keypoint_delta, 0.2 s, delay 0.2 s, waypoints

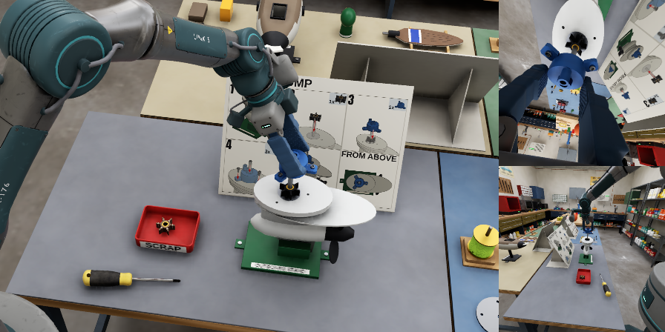R 124 894 883, 50 86 -7, 14 0 99, 54. Base. Camera 1192, 2 73 68, 100 -3 0

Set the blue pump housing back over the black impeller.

R497513500503499511499499491 B500500500
